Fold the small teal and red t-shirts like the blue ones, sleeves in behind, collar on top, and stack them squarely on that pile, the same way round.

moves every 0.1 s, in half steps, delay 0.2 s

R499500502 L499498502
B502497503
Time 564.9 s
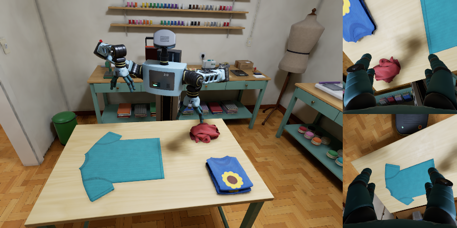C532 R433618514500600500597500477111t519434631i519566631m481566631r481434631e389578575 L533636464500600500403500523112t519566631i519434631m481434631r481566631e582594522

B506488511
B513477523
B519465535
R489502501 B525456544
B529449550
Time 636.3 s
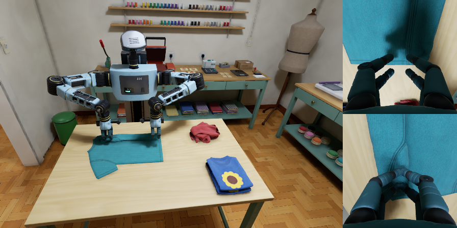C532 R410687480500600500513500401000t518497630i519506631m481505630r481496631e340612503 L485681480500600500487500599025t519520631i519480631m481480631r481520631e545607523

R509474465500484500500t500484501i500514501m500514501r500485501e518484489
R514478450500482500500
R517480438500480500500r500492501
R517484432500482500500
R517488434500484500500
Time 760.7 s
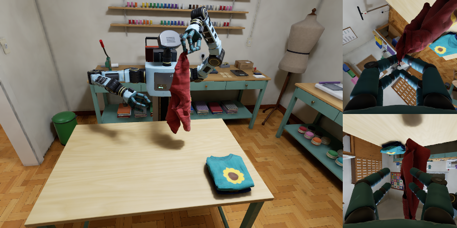C532 R470630482585538464538500592039t519472631i519528631m481528631r481472631e374620560 L525550474476562425569565532000t519509628i519494628m481495628r481505628e576574547

L505494506492532464500
L505494506491530463500
L505496506491532462500
L505496506491530462500
L505496506492530464500
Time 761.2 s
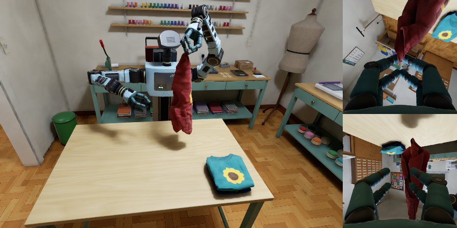C532 R469630482585538464538500592039t519472631i519528631m481528631r481472631e374620560 L525549474476564427589545510000t519509628i519494628m481495628r481505628e574573547

L505494506492530466500
L505496506493528468500e491492508
L503496505494524473500
L503496505495518477500
L503496505497514482500
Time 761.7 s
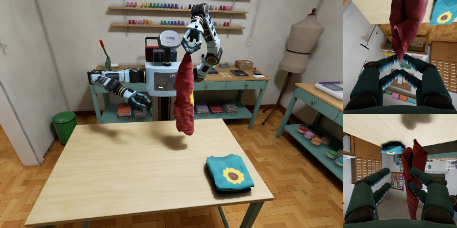C532 R469630482585538464539500592039t519472631i519528631m481528631r481472631e374620560 L526548475477566428597520487000t519509628i519494628m481495628r481505628e572572548

L503498505498510487500
L503498503499508491500
hold
hold
L503500505
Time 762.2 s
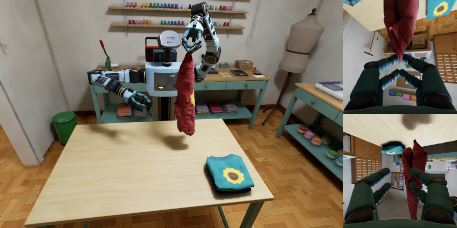C532 R469630482585538464538500592039t519472631i519528631m481528631r481472631e374620560 L526548475478567429597507476000t519509628i519494628m481495628r481505628e571571549

hold
hold
hold
hold
hold
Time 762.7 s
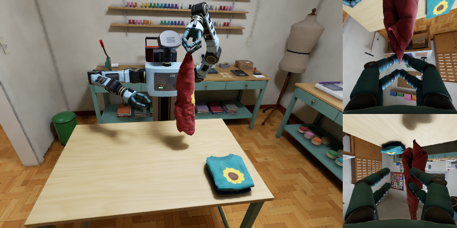C532 R469630482585538464538500592039t519472631i519528631m481528631r481472631e374620560 L526548475478567429597506476000t519509628i519494628m481495628r481505628e571571549

hold
R506502500501498498500t500506500i500495500m500495500r500505500 L503498505498500499500
R511506499499496497500 L503496505498502499500
R520512496499492496500i500495500m500495500r500505500 L500492506495504496500
R530518493499488496500t500503499i500496499m500496499r500504499 L500490508493504496500
R542524488499484496500t500500499i500498500m500498500r500502500 L499488510492506493500
R549530484498482493500 L498486512490508493500
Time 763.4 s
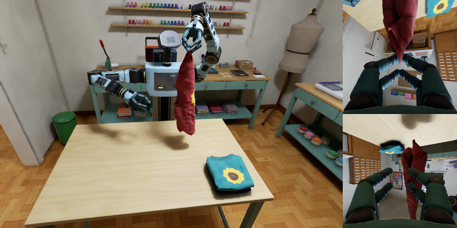C532 R471631481587536467536500593029t519478631i519524631m481523631r481476631e374620558 L526547476478566428597505474000t519509628i519494628m481495628r481505628e571571549

R553534483498480493500t500499500e526508439 L498486512488510490500
R555536484498480493500 L496484513486510491500
R555536484498480493500 L496484513486510491500
R555536484498480493500e538534441 L498484514488508492500
R555536484498480493500e541542442 L498484514488508490500
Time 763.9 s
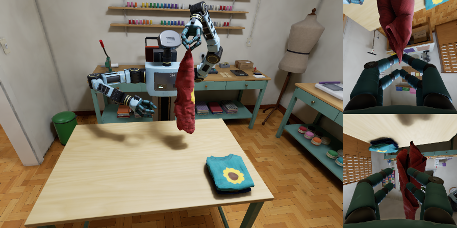C532 R482638477592532479522499597028t519478631i519522631m481522631r481478631e379622547 L525544477477561424595497469000t519509628i519494628m481495628r481505628e573570550

R555534484499480491500e548550442 L496484513488508490500
R555534484500480492500e550552447 L496484511488510492500
R555534484499480491500e556556448 L498484512488510492500
R554536481498480493500e561558452 L498484512488510492500
R553536483498480493500e564558457 L498486514488508490500
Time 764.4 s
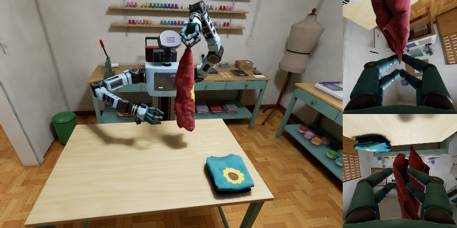C532 R493646474596526494507499600028t519478631i519522631m481522631r481478631e387630535 L524541479476556421592488463000t519509628i519494628m481495628r481505628e575570551

R549532484500482494500e564554462 L496486511488508492500
R542528488500484494500e560548471 L496488511490508493500
R532520491499488496500e548538480 L500490508493506496500
R523512495e533526487 L500494508495504496500
L500496506
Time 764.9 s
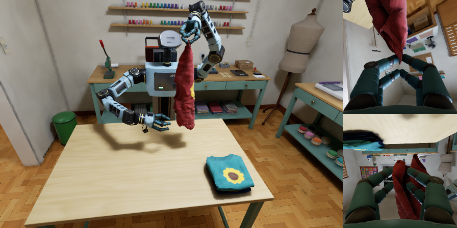C532 R503652470597521507493499600028t519478631i519522631m481522631r481478631e400642526 L523538481474551418589479459000t519509628i519494628m481495628r481505628e577570552

R506502502
hold
hold
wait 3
R505504504t500493500i500507500m500507500r500493500
R515510505e516516497
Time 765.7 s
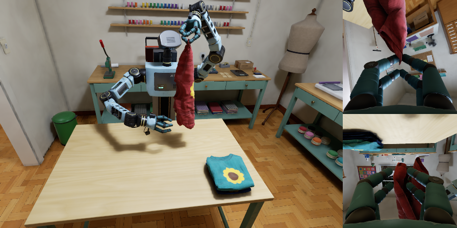C532 R505654469597521509491500600028t519478631i519522631m481522631r481478631e404645525 L523538481474550417588477459000t519509628i519494628m481495628r481505628e577570552

R532522506e528528496
R544530507e539538496
R553534510e544540495
R557532512e545540495
R557522512e545534495
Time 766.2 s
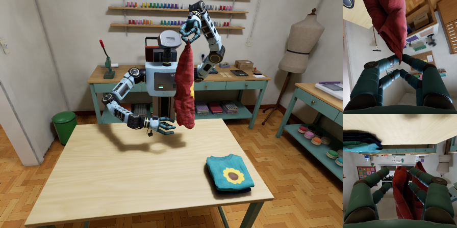C532 R510658470597521509491500600041t519471631i519529631m481529631r481471631e408648524 L523538481474550417588477459000t519509628i519494628m481495628r481505628e577570552

R555514511
R555508511
R555506511
R551504512
R547500511
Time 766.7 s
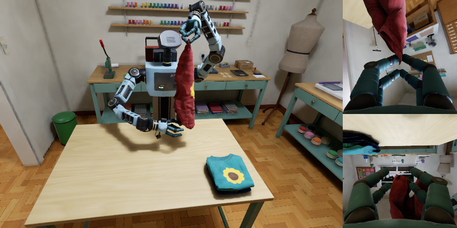C532 R522662472597521509491500600042t519471631i519529631m481529631r481471631e416655523 L523538481474550417588477459000t519509628i519494628m481495628r481505628e577570552

R535500509
R525498508
R513500506
hold
hold
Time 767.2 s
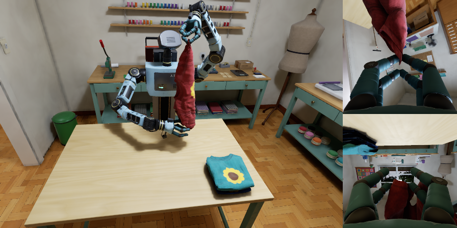C532 R531662473597521509491500600042t519471631i519529631m481529631r481471631e422656522 L523538481474550417588478459000t519509628i519494628m481495628r481505628e577570552

hold
hold
hold
R499498502
hold
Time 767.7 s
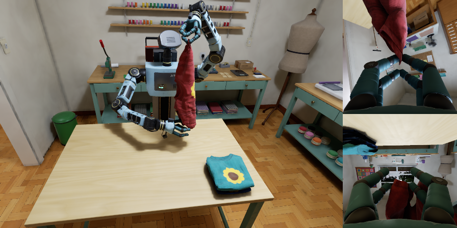C532 R531663473597521509491500600042t519471631i519529631m481529631r481471631e422656522 L523538481474550417588478459000t519509628i519494628m481495628r481505628e577570552

R497498501
hold
hold
hold
hold
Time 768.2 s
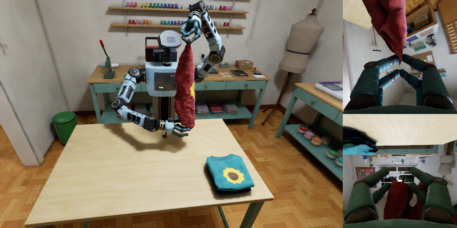C532 R531662473597521509491500600042t519471631i519529631m481529631r481471631e422656522 L523538481474550417588478459000t519509628i519494628m481495628r481505628e577570552

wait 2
R501496503t500503500i500497500m500498500r500503500
R504494501t500505499i500492498m500492498r500508498
R504490501t500504500i500495500m500495500r500505500
R504490501t500507499i500489498m500489498r500511498
Rt500516495i500476491m500476491r500524491
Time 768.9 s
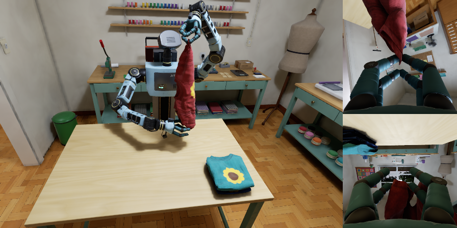C532 R531662473597521509491500600037t519473631i519527631m481527631r481473631e422656522 L523538481474550417588478459000t519509628i519494628m481495628r481505628e577570552

Rt500503500i500494499m500494499r500506499
Rt500496502i500507502m500507502r500493502
Rt500494503i500511505m500511505r500489505
hold
Rt500502500i500498500m500498500r500503500
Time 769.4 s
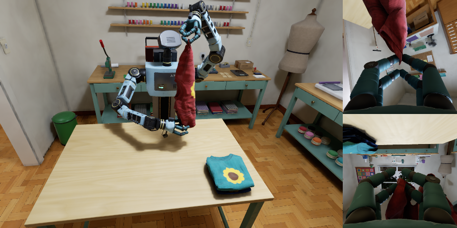C532 R531661473597521509491500600016t519481630i519514628m481514628r481486628e423655521 L523538481474550417588478459000t519509628i519494628m481495628r481505628e577570552

Rt500510497i500484495m500484495r500516495
Rt500504499i500494498m500494498r500506498
Rt500511496i500484494m500484494r500516494
Rt500498501i500502501m500502501r500498501
Rt500505499i500493498m500493498r500508498
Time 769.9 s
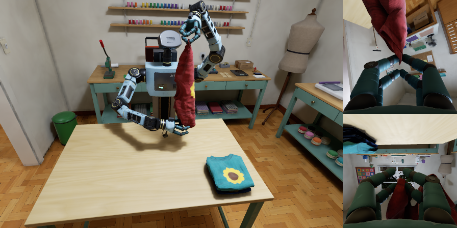C532 R531661473597521509491500600010t519485629i519511628m481511628r481489628e423655521 L523538481474550417588478459000t519509628i519494628m481495628r481505628e577570552

Rt500497502i500504503m500503502r500497502
Rt500504499i500494498m500493498r500506498
Rt500498501i500503502m500502501r500498501
Rt500506498i500491497m500491497r500510497
Rt500499501i500502502m500500501r500500501
Rt500506498i500492497m500490496r500510496
Rt500496502i500505503m500502501r500498501
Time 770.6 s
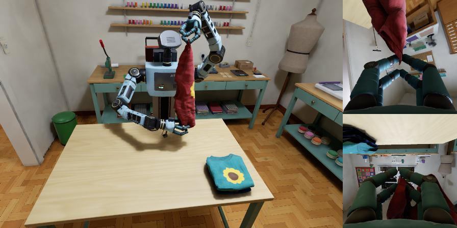C532 R531661473597521509491500600002t519488629i519507628m481509628r481492629e423655521 L523538481474550417588478459000t519509628i519494628m481495628r481505628e577570552

Rt500505499i500492497m500490496r500511496
Rt500499502i500506503m500505502r500496502
Rt500504499i500494498m500492497r500508497
Rt500499502i500507503m500504502r500496502
Rt500504498i500493497m500492497r500508497
Rt500502501i500500502m500503501r500497501
Rt500503501m500503501r500497501
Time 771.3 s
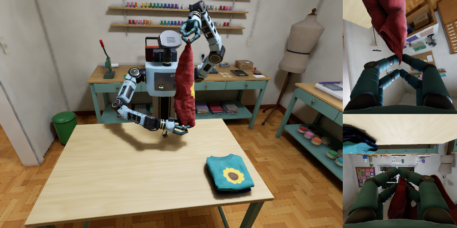C532 R531661473597521509491500600000t519490630i519506629m481510630r481492630e423655521 L523538481474550417588478459000t519509628i519494628m481495628r481505628e577570552

Ri500499502
Rt500505500i500496501
Rt500506500i500495500
Rt500507499i500494499
Rt500506497i500491496m500494498r500506498
Rt500516491i500475486m500478490r500522490
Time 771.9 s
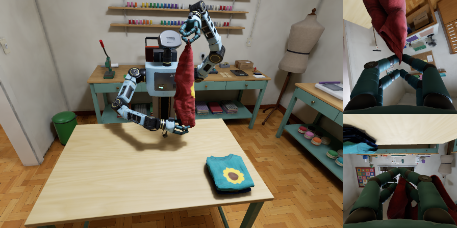C532 R531661473597521509491500600000t519493632i519506632m481512631r481489631e423655521 L523538481474550417588478459000t519509628i519494628m481495628r481505628e577570552

Rt500525483i500463472m500466478r500534478
Rt500529481i500459466m500464474r500536473
Rt500528481m500464473
Ri500459466
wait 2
R495498503 L501498503499498502500
R489498503497500501500 L503498505
R477498501497502503500 L505498506500494506500
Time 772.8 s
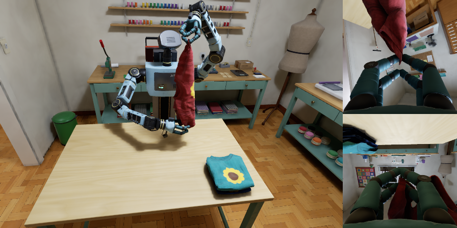C532 R531661473597521509491500600000t519496631i519505632m481509630r481493630e423655521 L523538481474550417588478459000t519509628i519494628m481495628r481505628e577570552

R466496500494502505500 L506500506501492509500
R452496500494504506500e458486508 L510500509502488513500
R439494500491504508500e446480510 L513500511503486518500
R425490499490506512500 L517500512502482521500
R412486500488508513500 L521500513503480524500
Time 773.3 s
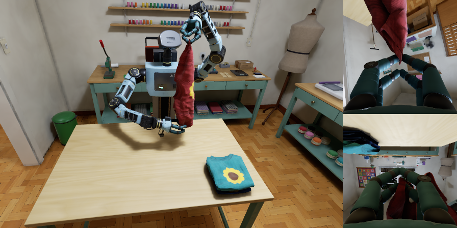C532 R525661473597524506493503600000t519496631i519505632m481509630r481493630e418654522 L524538482475549416592483463000t519509628i519494628m481495628r481505628e578571552

R401478500487508515500 L522502515504476528500
R392474502484510516500 L524504516505474531500
R386468502484510518500 L528506517504472533500
R386462502484510518500e421450544 L528508517506472535500
R388458503484510518500 L529508520506470535500
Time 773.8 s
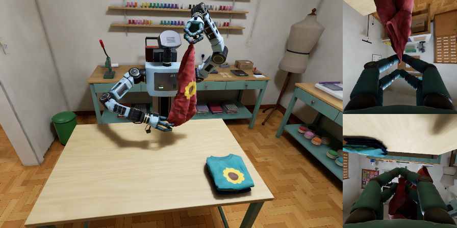C532 R505657472594534497499512599000t519496631i519505632m481509630r481493630e403649528 L529538484480547414598503479000t519509628i519494628m481495628r481505628e582572553

R392452504484510518500 L528510519506470535500
R395448507482510517500 L529512520504470535500e526506512
R397442507482510517500 L528514519504472535500e526506512
R401438507484510518500 L529516520504472535500
R405434508484508518500 L529518520506470535500
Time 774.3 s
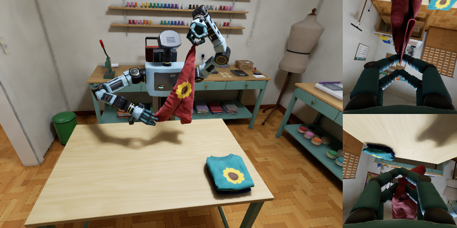C532 R482649473588545485504524597000t519496631i519505632m481508630r481493630e387638538 L535541487487545412596528500000t519509628i519494628m481495628r481505628e588573555

R410430507484510518500 L529520520506470535500
R413428510484510518500 L529522520506470535500
R417424512484510518500 L528522519506472535500
R422418513484510518500 L528524519506472535500
R426416515484510518500 L528526519506470535500
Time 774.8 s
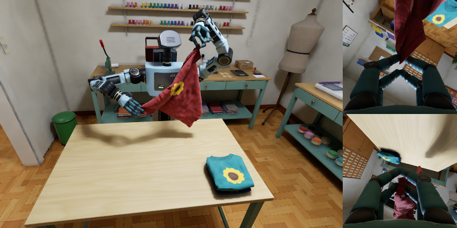C532 R462635474580553473508536593000t519496631i519505632m481508630r481493630e378628550 L541545491494546411583551521000t519509628i519494628m481495628r481505628e593575557

R431414514482510517500 L527528521506470533500
R436412516482510517500 L527530521506470533500
R442408517483510520500 L527530521504472535500
R448406519484512518500 L527532521504470535500
R454404519484512518500 L527532521504470535500e521512513
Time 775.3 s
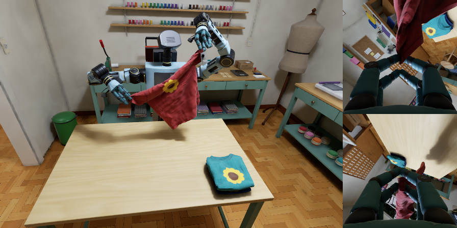C532 R446618476570559460509548587000t519496631i519505632m481508630r481493630e375621557 L546551494501549413562569539000t519509628i519494628m481495628r481505628e597578558

R460402521482512517500e509488478 L527534521506470535500
R464400522484510518500m500465474e515484467 L524536522506472535500
R471398525484510518500e518482455 L524538522506472535500e522512517
R478400524484510518500 L524538522506472533500e524510524
R486404525484510516500 L523538520504472533500e522508524
